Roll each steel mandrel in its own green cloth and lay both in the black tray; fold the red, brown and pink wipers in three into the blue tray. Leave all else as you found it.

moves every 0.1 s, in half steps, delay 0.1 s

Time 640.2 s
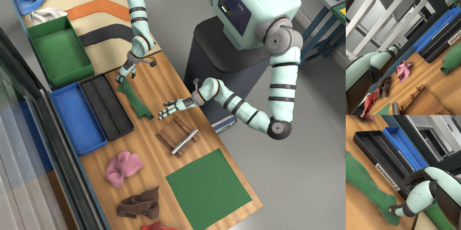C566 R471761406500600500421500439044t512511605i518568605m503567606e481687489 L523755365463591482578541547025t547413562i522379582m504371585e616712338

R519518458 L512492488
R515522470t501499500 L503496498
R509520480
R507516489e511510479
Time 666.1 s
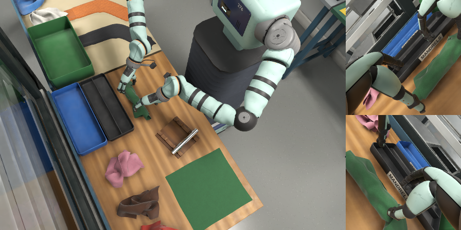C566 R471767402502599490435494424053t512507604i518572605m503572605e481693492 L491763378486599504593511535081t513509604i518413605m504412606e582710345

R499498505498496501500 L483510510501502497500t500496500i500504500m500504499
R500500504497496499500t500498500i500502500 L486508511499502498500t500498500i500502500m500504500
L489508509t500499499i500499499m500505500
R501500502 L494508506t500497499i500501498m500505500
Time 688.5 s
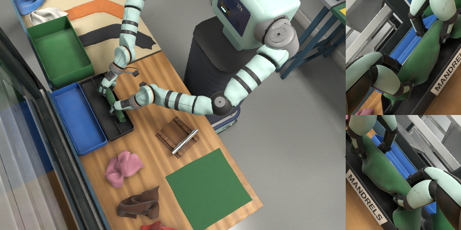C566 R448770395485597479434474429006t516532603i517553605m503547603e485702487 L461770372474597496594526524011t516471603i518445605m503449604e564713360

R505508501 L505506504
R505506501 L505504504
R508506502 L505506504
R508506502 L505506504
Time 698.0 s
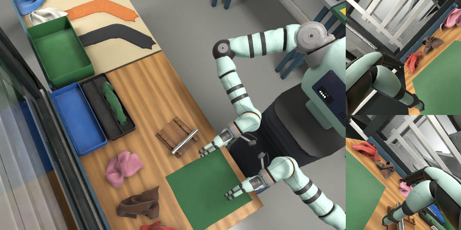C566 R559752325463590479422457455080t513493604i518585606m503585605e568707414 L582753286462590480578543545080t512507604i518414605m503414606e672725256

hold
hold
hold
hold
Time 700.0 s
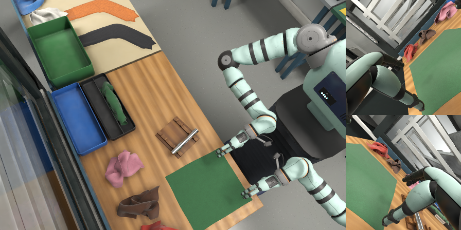C566 R578762328463591479421457456080t513493604i518585606m503585605e577721413 L600762289463591480579542544080t512507604i518414605m503414606e688731254

R515542510e510514497 L515542510
R512546509e510514497 L514546508
R508546505e511514496 L509546504
R505544501e510514494 L504544502
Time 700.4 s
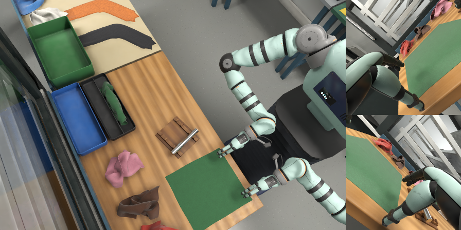C566 R582772330463590479421457456080t513493604i518585606m503585605e579725413 L604772291463591479579542544080t512507604i518414605m503414606e690734257

R504540502e508510493 L501540502
R501534502e506508494 L501534502
R501526502e506506494 L503526501
R501516502e504504495 L504518502
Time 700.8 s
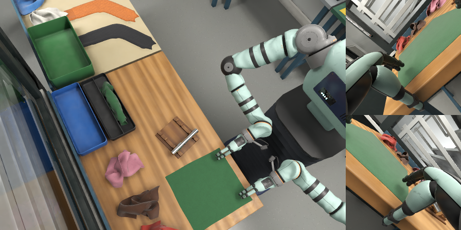C566 R582781330463590479421457456080t513493604i518585606m503585605e581727411 L604781291463591479579542544080t512507604i518414605m503414606e690735258

R501506502
hold
hold
R501498502 L500498500
R501500502 L500502500
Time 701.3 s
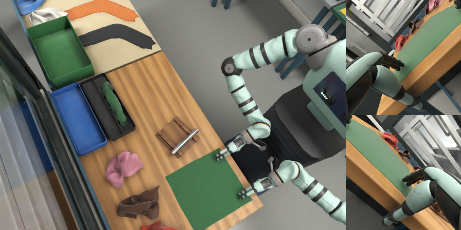C566 R582784330463591479421458456080t513493604i518585606m503585605e582728411 L604784291463591480579542544080t512507604i518414605m503414606e690736259

R503502501 L501504502
R503502501 L501504502
R501502502 L501504502
R501502502 L501506502
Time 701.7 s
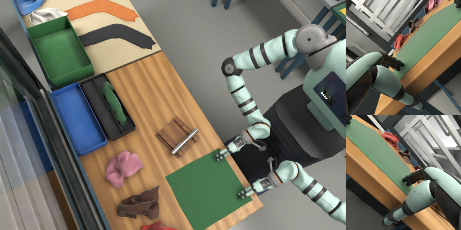C566 R582785330463591479421458455080t513493604i518585606m503585605e582728411 L604785291463591479579542544080t512507604i518414605m503414606e690736259

R501502502 L503506501m500501500
L502506499m500502500
R500502500 L500506500i500502500m500503500
R503504501 L503506501500500500500i500503500m500504500
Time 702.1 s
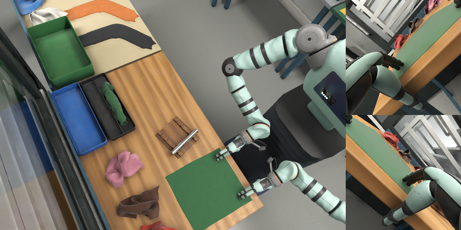C566 R582785331463590479421457456080t513493604i518586605m503586605e582729411 L604786291462590479579543544081t512507604i518412605m503412605e690737260

R504504502500500500500 L505508501498500501500i500504501
R508504505499500503500i500499500 L508508505498500504500m500505501
R510502506498500504500i500498500 L511508507496500505500i500506502m500506501
R513502506498500504500i500497500m501496501 L514508508497500507500m500507502
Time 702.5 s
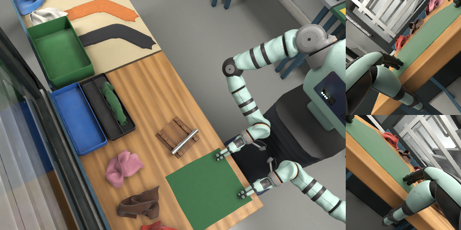C566 R583786331461590478422456456081t513493604i518588605m503588605e583730411 L605787292460589477577546543081t512507604i518411604m503411604e691737260

R514504508498500504500i500497500 L514508508495500508500i500508502m500508502
R514504508498500504500i500497500m500496501 L514508508495500508500
R514504508498500504500i500497500 L516508507496500509500i499508502m500509501
R514506508498500504500i500498499 L516508507496500509500
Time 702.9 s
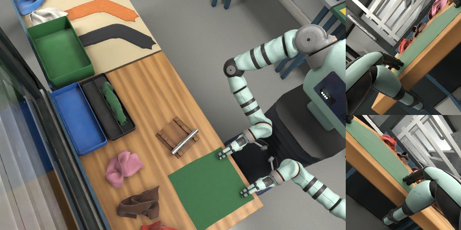C566 R585786332458587476424451457081t513493604i518586605m504587605e585732412 L607787293453584474574554541081t512507604i518413605m503412605e694739262

R514506508498500504500i500499499m500496500 L513508506495500508500m500509501
R514504508498500504500i500499498 L513508506495500508500i500507502
R514504508498500504500i500499499 L514508508495500508500m500508501
R514504508498500504500i500499501m500495501 L514508508496500509500m500508501
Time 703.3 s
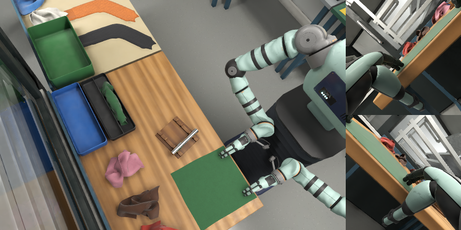C566 R588787334454585474426447458081t513493604i518586604m504587605e588734413 L609788294447579470569561538080t512507604i517414605m503414605e696741265

R514502508498500504500m500494501 L514508508496498509500
R512504509498500504500 L513508506495498508500m500508501
R512504509498500504500m500493501 L513508506495500508500
R514504508498500504500i499497501 L514508508493500509500
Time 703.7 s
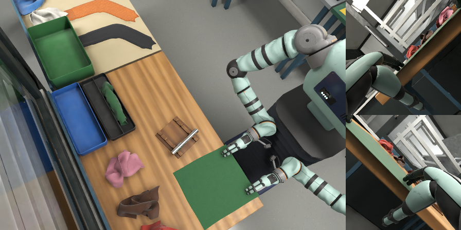C566 R590788335451583472428444459081t513493604i518587604m504587605e590737414 L611789295441573466564568536080t512507604i518415605m503414605e698743267

R513504506498500504500 L514508508493500509500
R513504506498500504500i499496502 L513506506496500509500
R511504507498500504500m500492501 L510506506497500507500
R509504507 L509506504498500504500
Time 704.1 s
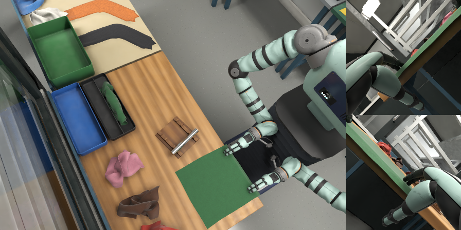C566 R593788336447580470431440461081t513493604i517588604m503587605e593739415 L613789296435567463558575533079t512507604i518415605m503415605e700745270

R508502505500502500500i500495502m500492501 L507506503499500503500
L504504502
Ri500494502m500492501
hold
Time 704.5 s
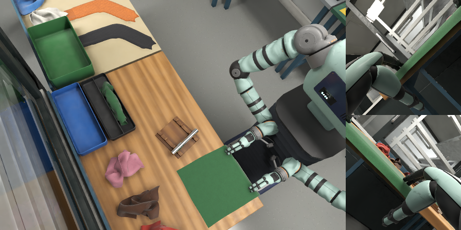C566 R594788337446578470432438462081t513493604i517587605m504586605e594740416 L614790297433564462555577531079t512507604i518415605m503414605e701746271

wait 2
Ri500494501 Li500505502
R500496500500500500500 Lm501507500
R500492500m500492500
R501486502501500495500i501496500m500495500
R500472500503498493500i501499500 L502504499
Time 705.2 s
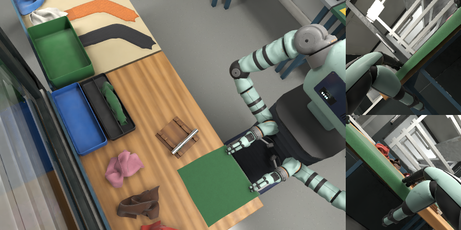C566 R594787337445578470432437462076t513493604i517582606m504581606e594740416 L614790297433564462555577531079t513507604i518415606m504415605e701746271

R497458499503498493500t500501500i501501498m500502500
R496448500504496491500i500506498m500505500e475478508 Lm500505501
R491440501506492490500t500503500i500506498m500503499e463466508
R480436498509484488500t500502500i500503499e446444511 Li500504501
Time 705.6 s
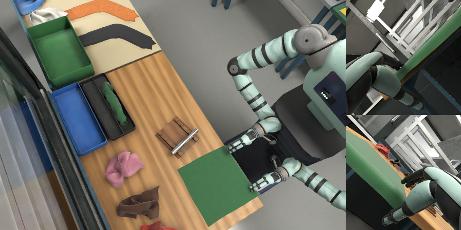C566 R593779337451582471429443459074t513494604i518580606m504581606e590736418 L614790297433563462555577531079t513507604i518415606m504415605e701746271

R470438497511478487500t500503500i500498500m500498500e433418512
R467448499511472487500t500504501e430402511 Li500504500m499505500
R467460499511470487500t500510501i499494501m500496500e436396514 Li500504500
R467470499511470487500t500501500i499500500m500499500e448400514 Li500504500
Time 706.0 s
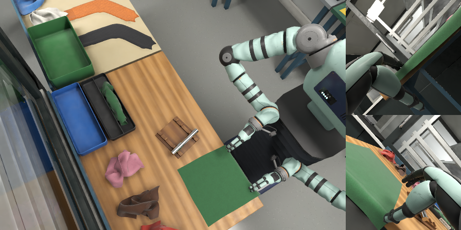C566 R588767337464588470432453444071t513498605i518581606m504581605e577720421 L614790297433563462555577531079t513507604i518415606m504415605e701746271

R468476501510472489500t500505500i500497500m500498500e460404515 Li500504500m500504501
R469480502509472492500t500498499i500501499e471410515 Li501502499
R466482502509470492500t500499500i500501500 Li501501499
R466486502511468491500t500507500i500496500m500495500 Li501501499
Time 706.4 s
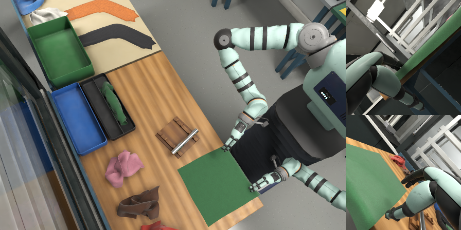C566 R581762337477593470443463427063t513503605i518578606m504579605e568699424 L614790297433563462555577531079t513507604i518415605m503415605e701746271

R464486503512468493500t500502500i500496500m500497500 Lm500504501
R464486503510466494500t500504500i500497500m500499500
R464488503510466497500t500499500m500499500
R465490504510466497500t500501500i500499500 Li500501501
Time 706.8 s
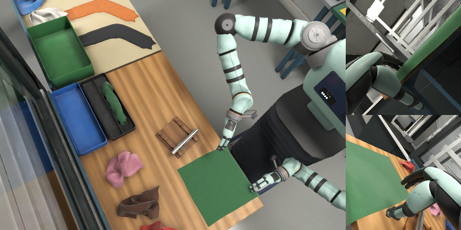C566 R574760337489596474461471412058t513505605i517575606m504575605e566684427 L615790297433564462556577531080t513507604i518414604m504414605e701746271

R466490502511466496500t500508500i500494500m500496500
R464492503511468496500t500498500i500501500m500499500 Li499501501
R466494502510468497500t500504500i500497500m500497500 Lm500506500
R467496503509466499500t500498500i500499500m500499500
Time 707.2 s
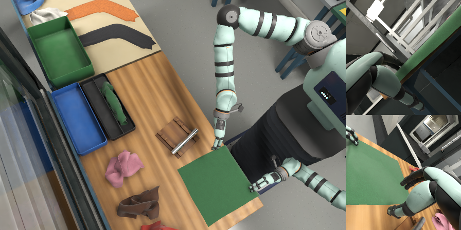C566 R566759338497598479484479403051t513509605i517573606m504573605e565673425 L615790297433564462556577531081t513507604i518414605m503413605e701746271

R467496503509466499500t500504500i500497500m500498500 Li500502501
R466498502509468499500t500498499i500500499m500499500
R464500503510466501500t500502500i500498500m500498500 Li500503501m500506501
R465500504510466501500t500509499i500493500m500495500e497504472
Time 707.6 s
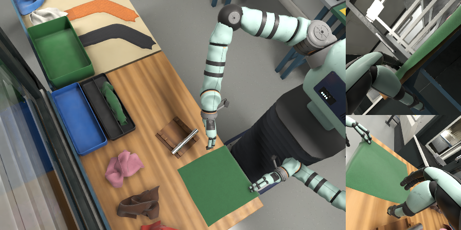C566 R558758339502599485509485402049t513509605i517571605m504571605e565668420 L614790297433564462556577531081t513507604i518413605m503414605e701746271

R465500504508466502500t500499500i500499500m500499500e497512472
R464502505508466502500t500498500
R465504504508466502500t500497500i500502500m500501500 Li500504501
R467506503507468503500t500499500 Lm500506501
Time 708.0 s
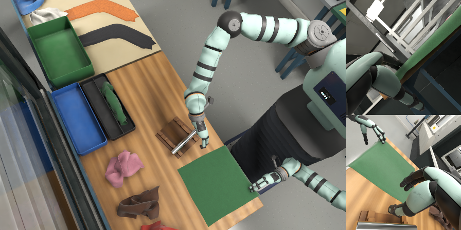C566 R550759340503600493535492407046t513511605i517569605m504569605e564670413 L614790297433564462556577531080t513507604i518413605m503414605e701746271

R467506503507468503500
R469508502508470505500t500505500i500496500m500498500
R473510502505472504500t500502500i500498500 Li500504501
R478518502502474503500t500504500i500498500
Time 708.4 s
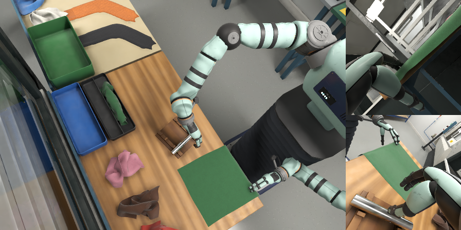C566 R542761341502600498557497418045t513511605i517568605m504569605e564676404 L614790297433564462556577531080t513507604i518414605m503414605e701746271

R480526502502480503500t500510498i500493499m500496499 Lm500507501
R488526503504486502500t500502500i500498500m500499500
R492522502504490502500t500498500i500501500m500499500
Li500504501
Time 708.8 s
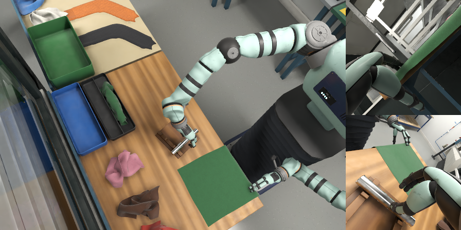C566 R537767342501600500570500428034t513518604i517563605m504566605e565684396 L614790297433564462556577531080t513507604i518414605m503414605e701746271

Rt500497500
hold
R503498501 Li500504501
hold
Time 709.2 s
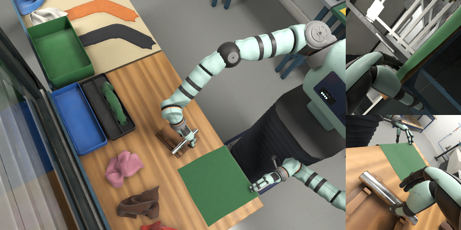C566 R537768342500600501571501430040t513513604i517566605m504566605e566686395 L614790297433564462556577531080t513507604i518414605m503414605e701746271

hold
R502498499
R502502499
R503506501498500501500 Li500505501
R503508501
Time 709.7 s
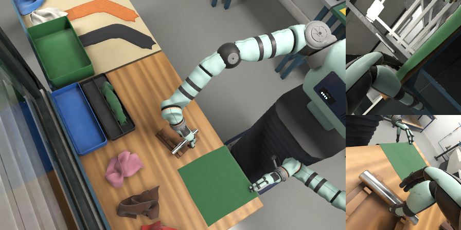C566 R537769342500600501571501430040t513513604i517566605m504566605e566687394 L614790297433564462556577531080t513507604i518414605m503414605e701746271

R502510499 Lm500506502
R502512499
R501514502
R500514500 Lm500507501
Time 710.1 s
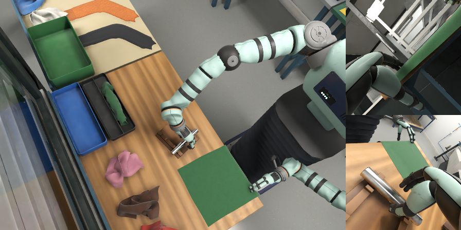C566 R537772342500600500571500430040t513513604i517566605m504566605e566689394 L614790297433564462556577531080t513507604i518415605m503414606e701746271

R502512499497500499500
R503510501 Lm500507500
R503506501
R502502499 Li500504501
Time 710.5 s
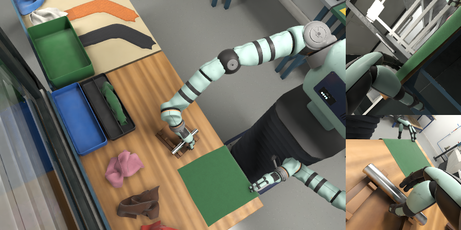C566 R537775342500600499571499430040t513513604i517566605m504566605e567693393 L614790297433564462555577531080t513507604i518415605m503414606e701746271

R502500499
hold
Li500503501
hold
Rt500503500i500497500m500497500
Rt500505500m500499500
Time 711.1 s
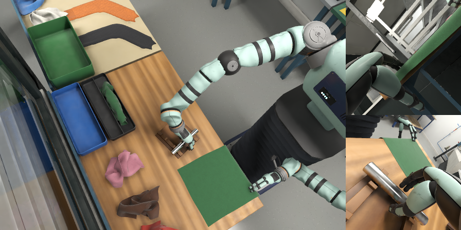C566 R536776342500600499571499430040t513513604i517566605m504566605e568694392 L614790297433564462556577531080t513507604i518414605m503414605e701746271

Rt501515497i500491498m500495499 Lm500507500
Rt500503500i500498500m500499500
Rt501510498i500493499m500495499
Rt501516496i500489498m500493499 Li500504501
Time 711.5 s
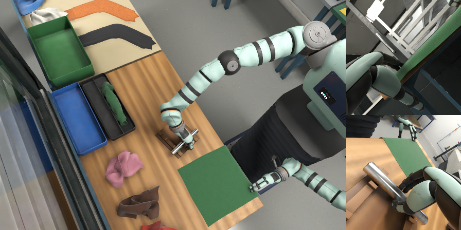C566 R536776342500600499571499430027t513521604i517560605m504562605e568694392 L614790297433564462556577531080t513507604i518414605m503414605e701746271

Rt502519494i500487497m500492498 Li500505501
Rt502521492i500487496m500493498
Rt502519493
Rt502522490i499485494m500495498 Li500505502
Rt502523490 Li500506502m500506501
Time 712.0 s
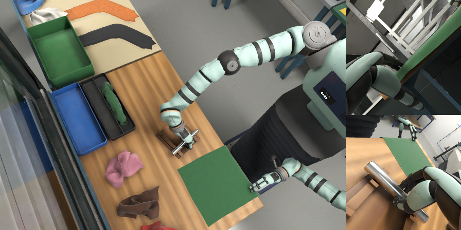C566 R536776342500600499571499430017t513527603i518555604m504556604e568694392 L614790297433564462556577531080t513507604i518415605m503415605e701746271

Rt503527488i499480493m500490498
hold
Lm501506501
R503496501
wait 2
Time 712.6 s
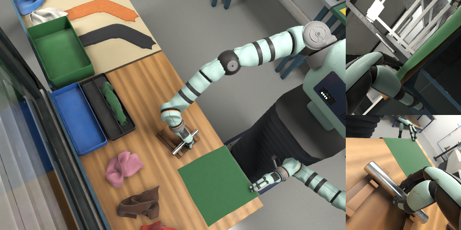C566 R536776342500600499571499430016t513527603i518554605m503555605e568694392 L614790297433564462555577531080t513507604i518415605m504415605e701746271

hold
R503490501
R503484501 Lm500505500
R503474501
R503468501
R504464500500502500500
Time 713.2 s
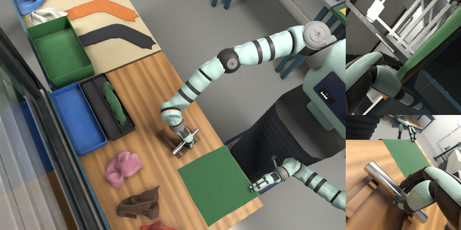C566 R537774342500600499571499430016t513526603i518554605m503555605e567692393 L614790297433564462555577531080t513507604i518415605m504415605e701746271

R505464497500504500500
R513468490500510500500 Lm500505501
R524472486502518499500
R529476483502522499500
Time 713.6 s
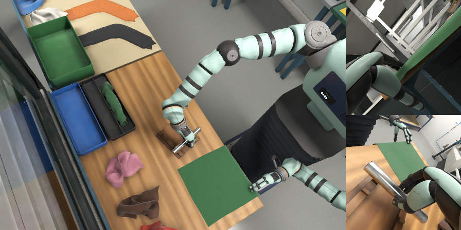C566 R538768341500600499568500427016t513526603i518554605m503555605e565685397 L614790297433564462555577531080t513507604i518414605m504415605e701746271

R530480480500526500500
R530486480500526500500
R529488483500524500500 Lm500504501
R528490484500524500500 Li500506501
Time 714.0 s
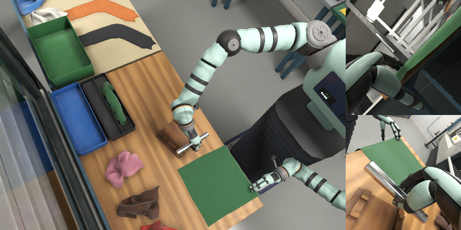C566 R544765337500600501553501415016t513527603i518554605m503555605e564677401 L614790297433564462555577531080t513507604i518414605m503415605e701746271

R528492484499526498500
R529492483499526498500
R529492483500524500500
R529492483500526500500
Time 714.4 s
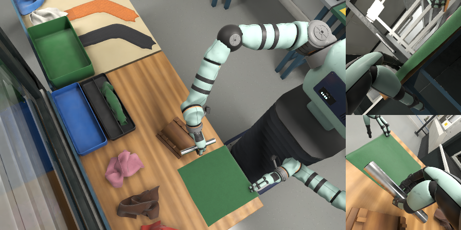C566 R549764333500600500536500407016t513527603i518554605m503555605e564673402 L614790297433564462555577531080t513507604i518415605m503414605e701746271

R528492481500526500500
R528494484500526500500
R529494483500526500500
R529492483500526500500m501490496 Lm500505500
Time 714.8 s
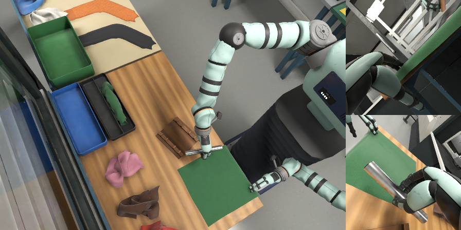C566 R555764329500600501516500401016t513527603i518554605m503555605e565668400 L614790297433564462555577531080t513507604i518415605m503414605e701746271

R528494484500526500500
R526496485500526500500
R526496485500526500500
R528494484500526500500
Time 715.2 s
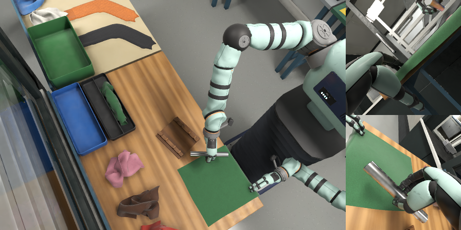C566 R561764325501600500496500400016t513526603i518554605m504555605e566663394 L614790297433564462556577531080t513507604i518415605m503414605e701746271

R529496485500524500500 Li499506502
R526498485500524500500
R526498485501526502500
R526498485501526502500
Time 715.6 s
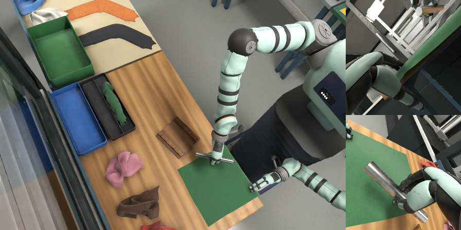C566 R566765322501600500477500403016t513526603i518554605m504555605e569660386 L614790297433564462556577531080t513507604i517414605m503414605e701746271

R527498486500526500500 Lm500504501
R527498486498526501500
R527500486500526500500e509510476 Li500506501
R524502486500526500500e507516480
